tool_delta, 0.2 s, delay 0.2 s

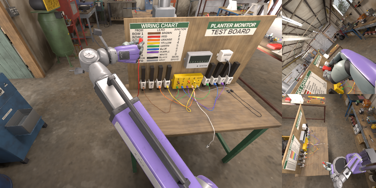R -9 212 569, 35 2 94, 94 2 -35, 0, tips 16 41 121, 15 64 122, 7 33 70, -8 28 64, -17 31 56. Base. Camera 1692, 0 67 74, 100 0 0

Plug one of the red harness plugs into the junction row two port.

R455527545504489499500t505532480i507465485m500500500r500500499l500500501 B500500500
